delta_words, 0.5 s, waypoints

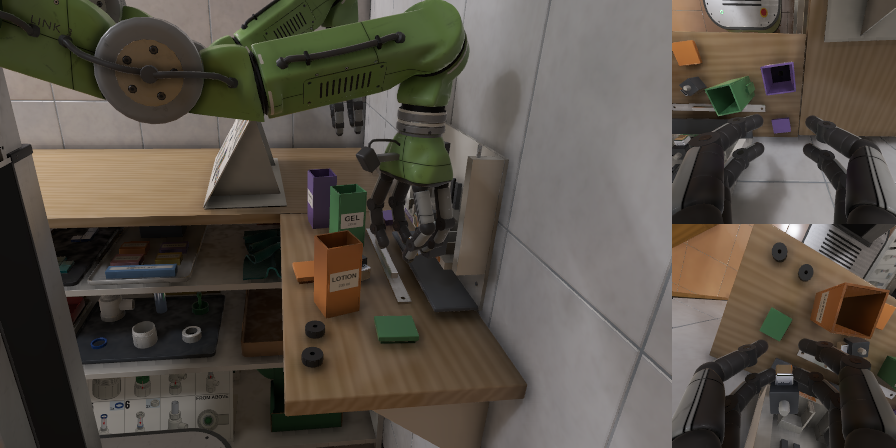R 102 272 569, -3 100 -3, -57 1 82, 33, tips 18 -25 147, 18 24 147, -18 16 145, -18 -17 145. L 26 190 948, 10 99 1, -11 0 99, 46, tips 18 31 147, 18 -31 147, -18 -31 147, -18 31 147. Base. Camera 404, 1 40 92, 100 -2 0

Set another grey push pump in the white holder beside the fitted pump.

R right 34 up 11 away 73 cw 27 close 1t500501500i500500500m500488495r500513495 L right 1 down 1 away 1 tipaway 0 open 1t500500500i500500500m500500500r500500500 B500500500
